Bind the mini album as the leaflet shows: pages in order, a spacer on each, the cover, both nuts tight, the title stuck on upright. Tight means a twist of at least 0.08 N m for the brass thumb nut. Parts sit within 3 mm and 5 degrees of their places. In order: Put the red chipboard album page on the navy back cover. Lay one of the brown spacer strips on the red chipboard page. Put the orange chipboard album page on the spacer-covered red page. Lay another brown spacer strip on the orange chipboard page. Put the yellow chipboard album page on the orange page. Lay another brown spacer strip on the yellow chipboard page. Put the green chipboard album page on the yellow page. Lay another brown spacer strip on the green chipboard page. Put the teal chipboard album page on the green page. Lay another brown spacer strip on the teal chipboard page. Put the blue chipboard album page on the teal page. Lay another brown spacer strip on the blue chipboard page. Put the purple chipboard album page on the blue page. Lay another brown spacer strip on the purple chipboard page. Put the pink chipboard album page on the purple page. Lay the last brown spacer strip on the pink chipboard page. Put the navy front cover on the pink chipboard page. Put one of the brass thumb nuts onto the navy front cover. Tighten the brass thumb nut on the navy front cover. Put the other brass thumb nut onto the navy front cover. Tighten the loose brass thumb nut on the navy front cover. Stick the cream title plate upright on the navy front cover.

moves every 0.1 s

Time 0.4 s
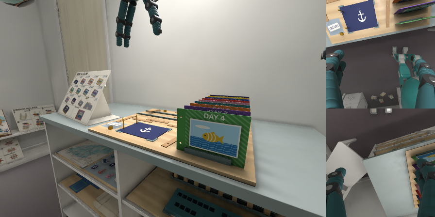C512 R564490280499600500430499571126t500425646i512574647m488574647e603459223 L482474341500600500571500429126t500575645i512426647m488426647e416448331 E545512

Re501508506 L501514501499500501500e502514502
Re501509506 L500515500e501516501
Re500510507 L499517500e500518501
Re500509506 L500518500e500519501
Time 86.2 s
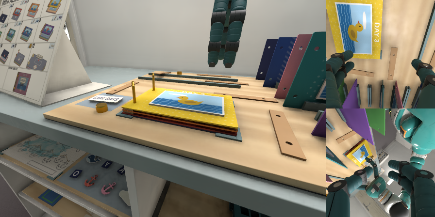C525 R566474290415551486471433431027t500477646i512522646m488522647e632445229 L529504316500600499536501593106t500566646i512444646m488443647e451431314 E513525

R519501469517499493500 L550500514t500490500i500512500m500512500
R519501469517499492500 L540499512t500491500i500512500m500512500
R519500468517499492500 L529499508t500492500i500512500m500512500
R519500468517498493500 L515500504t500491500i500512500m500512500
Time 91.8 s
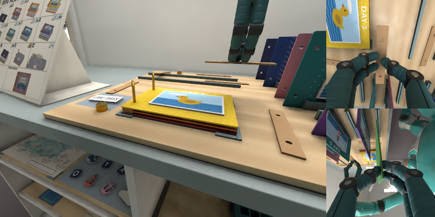C525 R580468259434571526464500407000t500494645i512508646m488507647e622444171 L534504319500600501537499593003t500509646i512489647m488489647e461434313 E513525

R499470500 L467498500499510500500
R500482501e505502507 L475500500500515501500
R501493501 L480500499500518501500
L482500499500519501500
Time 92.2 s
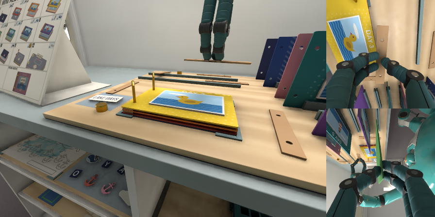C525 R580461259434571525464500407000t500494645i512508646m488507647e623444174 L523503319500600500558500582003t500509646i512489647m488489647e449433314 E513525

R500500500 L482501500500519501500
L482500500500519500500
L482500500499519500500
L481500500499518501500e482500500
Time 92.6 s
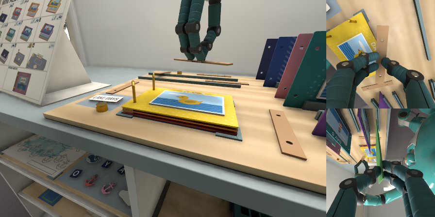C525 R580461259434571525464500407000t500494645i512508646m488507647e623444174 L515503319500600500578500562003t500509646i512489647m488489647e441434315 E513525

L482500500500518501500e483499499
L482500499500519500500e482500499
L482500500500519500500
L482500500500519500500
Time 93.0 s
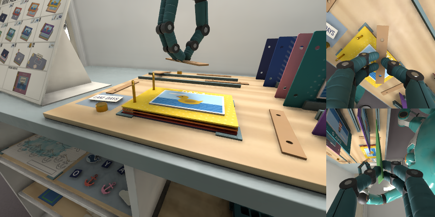C525 R580461259434571525464500407000t500494645i512508646m488507647e623444174 L507503319500600500593500538003t500509646i512489647m488489647e434434315 E513525

L482500500500519500500
L482499500500519500500
L482500500500518500500
L481500500500518501500
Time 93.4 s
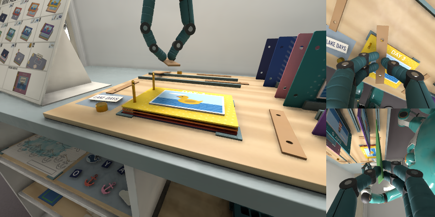C525 R580461259434571525464500407000t500494645i512508646m488507647e623444174 L499503319500600501599500510003t500509646i512489647m488489647e425435314 E513525

L481500500500519501500
L482500500499519500500
L482500499499518500500
L482500499500518500500e483499494
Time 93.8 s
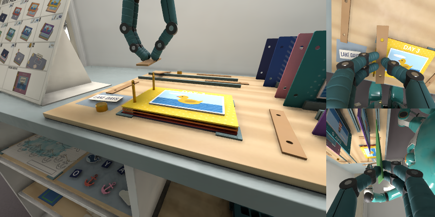C525 R580461259434571525464500407000t500494645i512508646m488507647e623444174 L491503319500600500598500482003t500509646i512489647m488489647e417437312 E513525

L483500500500518500500
L486502500500515500500
L492505500500509501500
L496507500
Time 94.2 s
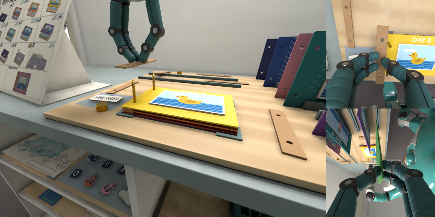C525 R580461259434571525464500407000t500494645i512508646m488507647e623444174 L487504319499600500593501464003t500509646i512489647m488489647e412437311 E513525

L499506500500501500500
L500504500
hold
Ri500480489m500478488
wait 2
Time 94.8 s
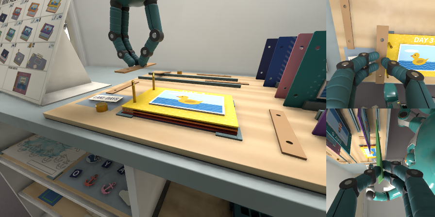C525 R580461259434571525464500407000t500494645i512508646m488507647e623444174 L486506319500600500593501464003t500509646i512489647m488489647e412438311 E513525

L504502493
L507503487500500499500
L507503486
L506503489499500499500
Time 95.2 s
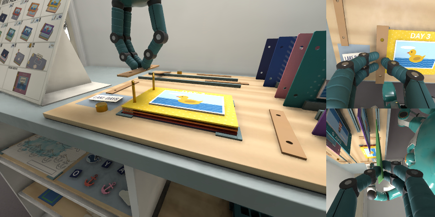C525 R580461259434571525464500407000t500494645i512508646m488507647e623444174 L488507315500600501593500464003t500509646i512489647m488489647e413438311 E513525

L504503493499500499500
L501503498
L500504500
L500506500
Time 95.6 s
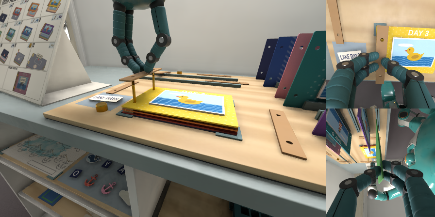C525 R580461259434571525464500407000t500494645i512508646m488507647e623444174 L489508313501600500593499464003t500509646i512489647m488489647e414439312 E513525

L500508500
L500509500
L500506500
hold
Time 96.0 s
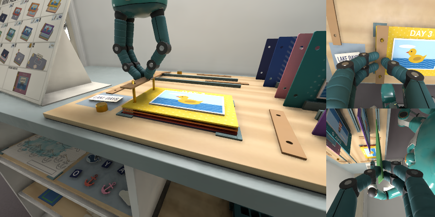C525 R580461259434571525464500407000t500494645i512508646m488507647e623444174 L490511313501600500593499464003t500509646i512489647m488489647e414441312 E513525

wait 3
L499501500
hold
L499501500
hold
Rt500524485 L500500499
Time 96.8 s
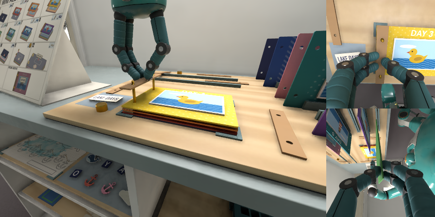C525 R580461259434571525464500407000t500494645i512508646m488507647e623444174 L489511313501600500593499464003t500509646i512489647m488489647e414441312 E513525

L501500499
hold
L501500501
hold
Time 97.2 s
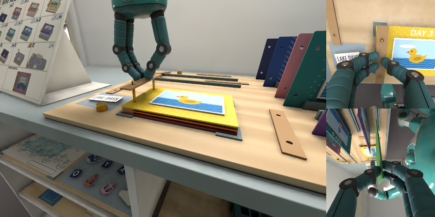C525 R580461259434571525464500407000t500494645i512508646m488507647e623444174 L490511313501600500593499464003t500509646i512489647m488489647e414441312 E513525

L500500501
hold
L499500501
hold
L499501500
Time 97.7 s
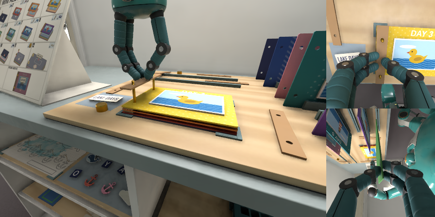C525 R580461259434571525464500407000t500494645i512508646m488507647e623444174 L489511313501600500593499464003t500509646i512489647m488489647e414441312 E513525

hold
hold
hold
L500508500
L500516500
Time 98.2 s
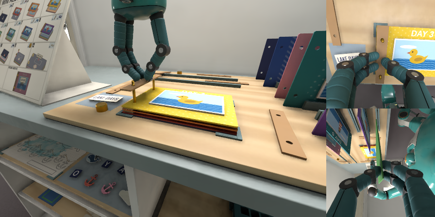C525 R580461259434571525464500407000t500494645i512508646m488507647e623444174 L489513313501600500593499464003t500509646i512489647m488489647e414442313 E513525

L500517500e501504502
L500512500
Rt500524486m500477487 L500506500
L500502500
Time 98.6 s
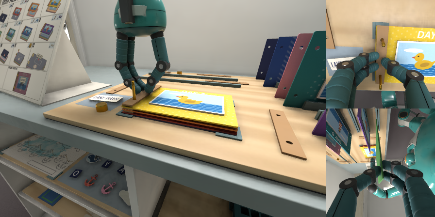C525 R580461259434571525464500407000t500494645i512508646m488507647e623444174 L489518313501600500593499464003t500509646i512489647m488489647e415443313 E513525

hold
hold
R496501504497500502500 Lt500501501i500498501m500498501
R491502510492500503500 L500499500t500528506i500472505m500472505
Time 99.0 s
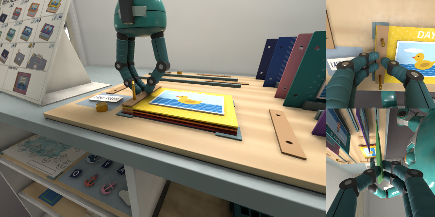C525 R579462260433570523464496407000t500494645i512508646m488507647e624444175 L489518313501600500593499464005t500510647i512488647m488488647e415443314 E513525

R485503517487500505500 L500493501t500560501i500447501m500445501
R480504521484501507500 L500483501t500565494i500445497m500440495
R479505522483501508500 L502468499500500499500t500551491i500458493m500456491
R479505522483501508500 L501455499500499500500t500523491i500474492m500476492
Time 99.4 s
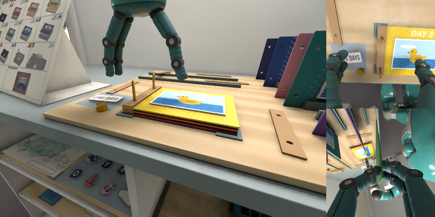C525 R571463268426567507465470411000t500494645i512508646m488507647e630440191 L489508313502600500593499464126t500577644i512428647m488425645e414440312 E513525

R479505522483501507500 L502448499500495499500t500509496m500490496
R479505522483501507500 L503447499499491498500t500504498e499476490
R479505522483501508500 L503447499498488498500e499475489
R479505522483501508500 L504447499499487499500
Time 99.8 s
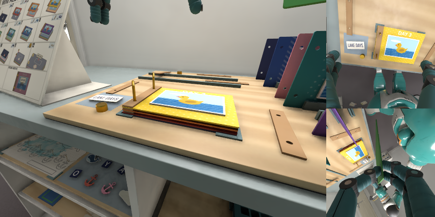C525 R561465278419557491469445423000t500494645i512508646m488507647e633441211 L490485313504600499597496478126t500583641i512419643m488420643e413430308 E513525

R479505522483501507500 L504448498499487498500t500499500
R479506522483501507500 L504454498498486498500
R478508522483501507500 L503469499498484498500
R478510522483502507500 L503485499499483498500
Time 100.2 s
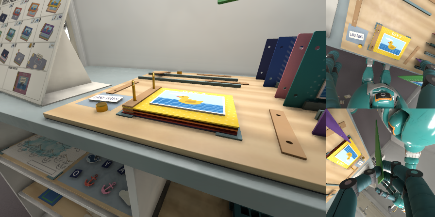C525 R552468287413545478476423440000t500494645i512508646m488507647e632445229 L492468312507600499600493500126t500582641i512419643m488419643e414423305 E513525

R479511521483502508500e493509535 L503495499499483498500e497494495
R479511521483501508500 L502499499498482497500e496495495
R479511521484501507500 L502500499498481497500
R478512522483501507500 L502500499499481497500
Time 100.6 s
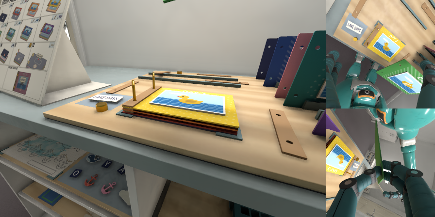C525 R543472296409528470484409462000t500494645i512508646m488507647e629450245 L493467311511599499595489528126t500582641i512419643m488419643e412421303 E513525

R478511522483501508500 L502500498499482498500
R479511521483501508500 L502500498498482498500
R479511521483502507500 L502500499498482497500
R479511520483502507500 L502500499499482497500
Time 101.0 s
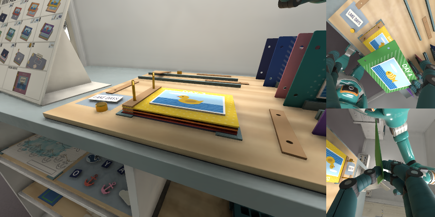C525 R533477306406509467495401488000t500494645i512508646m488507647e622458258 L494467311515599501584487553126t500582641i512419643m488419643e411420302 E513525

R482509516487501506500 L502500499499481497500
R488506511491501504500 L503501499499481497500
R494503506495501502500 L503503498498482497500e498495496
Rt500523487i500479489 L504506497498482498500
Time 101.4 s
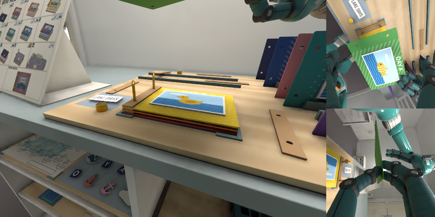C525 R529479310406500467500400500000t500494645i512508646m488507647e618464265 L495468310519598503565485575126t500582641i512419643m488419643e410419300 E513525

L505509497499482498500
L506511497499482497500
R500500500 L504509498499486497500
L502507498499490498500
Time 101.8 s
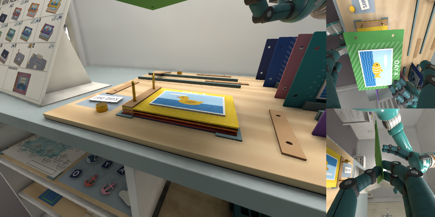C525 R529479310405500467500400500000t500494645i512507646m488507646e618464265 L498473309521597507545484588126t500582641i512419643m488419643e410419300 E513525

hold
L501501500500498500500
hold
hold
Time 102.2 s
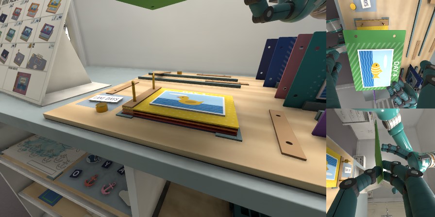C525 R529479310405500467500400500000t500494645i512507646m488507646e618464265 L498473309521597507542484589126t500582641i512419643m488419643e410419300 E513525

L501506498498500502500
L503513496496498504500
L505520496496497505500
L505524496496498505500
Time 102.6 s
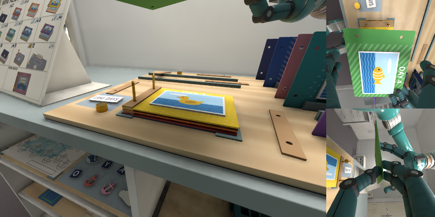C525 R529479310405500467500400499000t500494645i512507646m488507646e618464265 L499480308515599503540491591126t500582641i512419643m488419643e414419302 E513525

L504520498e510502505
L502514499
L501506499500500500500
L500502500
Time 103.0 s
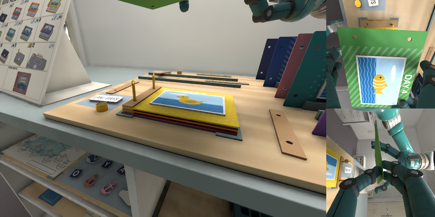C525 R529479310405500467500400499000t500494645i512507646m488507646e618464265 L500484307514599502540493591126t500582641i512419643m488419643e417420304 E513525

hold
hold
Lt500496502i500504502m500503502
Lt500495503i500505503m500504503
Lm500504503
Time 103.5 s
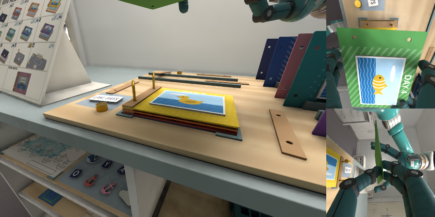C525 R529479310405500467500400499000t500494645i512507646m488507646e618464265 L500484307514599502540493591126t500578643i512422645m488422645e416420304 E513525

Lt500497502i500504502m500506502
Lt500498502i500505502m500507502
Lt500497501m500506501
Lt500496501i500505501m500506500
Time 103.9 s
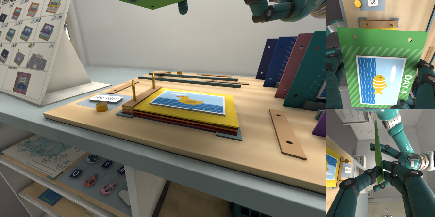C525 R529479310405500467500400500000t500494645i512507646m488507646e618464265 L500484307514599502540493591126t500575645i512427647m488429647e416420304 E513525

Lt500495500i500505500m500505500
Lt500499500i500505500m500499500
Lt500498501i500501500m500502501
Lt500494503i500503502m500507502
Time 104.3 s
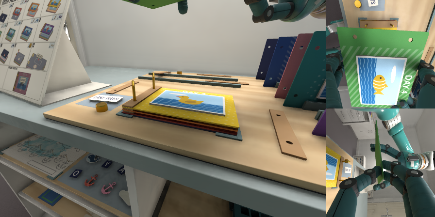C525 R529479310405500467500400499000t500494645i512507646m488507646e618464265 L500484307514599502540493591126t500574645i512430646m488430646e416420304 E513525

Lt500488504i500506503m500510503
Lt500487504i500509503m500510502
hold
Li500509502
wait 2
Rt500512494i500489495m500488494
Rt500501500i500499500m500499500
Rt500499500i500501500m500501500
Rt500498500i500502500m500503500
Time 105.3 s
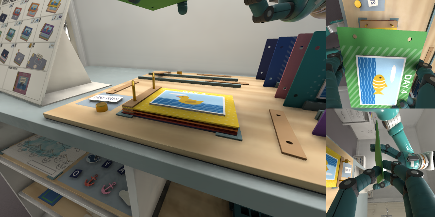C525 R529479310405500467500400500000t500493646i512509647m488508647e618464265 L500484307514599502540493591123t500572646i512431647m488432646e416420304 E513525

Rt500497499i500503499m500503499
Rt500491499i500508499m500508499
Rt500485500i500514500m500512500
Rt500488500i500510500
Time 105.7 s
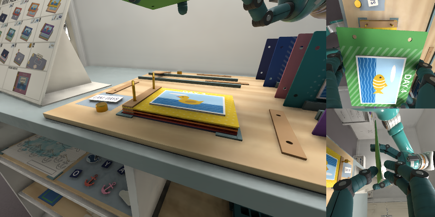C525 R529479310405500467500400500015t500484645i512517646m488515646e618464265 L500484307514599502540493591123t500572646i512431647m488432646e416420304 E513525

hold
Rt500498500i500501500m500503500
hold
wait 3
R504499502
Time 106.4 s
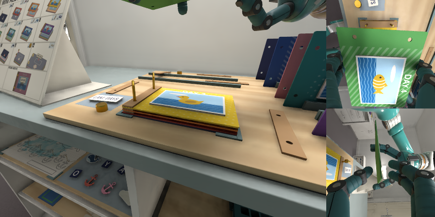C525 R529479310405500467500400500028t500477645i512522646m488522647e618464265 L500484307514599502540493591123t500572646i512431647m488432646e416420304 E513525

R511498504
R520497508 L500501500
R529496511501500499500 L501503500
R532495509505499498500 L503512500500499502500
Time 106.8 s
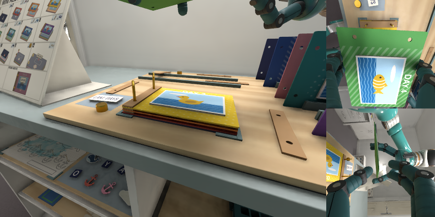C525 R537478313405501467499400499028t500477645i512522646m488522647e619463264 L500485307514599502540493591123t500572646i512431647m488432646e417420304 E513525

R528493504510499496500 L505527499499498505500t500490503i500509503m500510503
R524493500514499494500 L507539499499498506500
R522493498516499493500 L508546499499498507500
R522493498516499493500 L508543499499498507500e529511512
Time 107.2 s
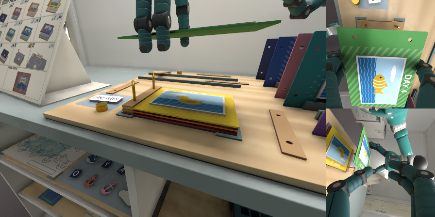C525 R548475313406515468492402480028t500477645i512522646m488522647e621459261 L503500307505600500538498593124t500572646i512431647m488432647e426425310 E513525

R522494498516499493500 L506533499500498505500
R519494498514499494500e505486490 L504520499500499503500
R514495498511499496500 L501508500
R508497499507500497500
